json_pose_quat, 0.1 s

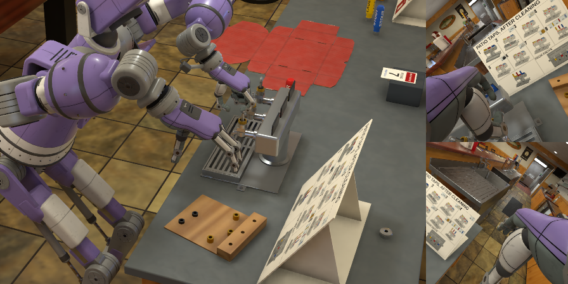R 523 -453 424, 12 7 -99, 98 12 12, 96, tips 15 -12 123, 21 106 124, 4 106 125, -13 107 122. L 455 47 221, 12 0 -99, -99 1 -12, 13, tips 17 -27 107, 17 -67 108, 6 -43 74, -10 -40 66. Base. Camera 828 -1510 1212, -22 80 -56, 96 29 4
{"right": {"position": [0.523, -0.453, 0.424], "rotation": [0.020, 0.658, 0.750, 0.065], "gripper": 0.096, "thumb": [0.015, -0.012, 0.123], "index": [0.021, 0.106, 0.124], "middle": [0.004, 0.106, 0.125], "ring": [-0.013, 0.107, 0.122]}, "left": {"position": [0.455, 0.047, 0.221], "rotation": [0.045, -0.702, 0.709, -0.043], "gripper": 0.013, "thumb": [0.017, -0.027, 0.107], "index": [0.017, -0.067, 0.108], "middle": [0.006, -0.043, 0.074], "ring": [-0.010, -0.040, 0.066]}, "base": [0.000, 0.000, 0.000]}

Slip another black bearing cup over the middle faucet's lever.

{"left": {"position": [0.445, -0.014, 0.198], "rotation": [0.033, -0.579, 0.813, -0.053], "thumb": [0.018, -0.027, 0.107]}}
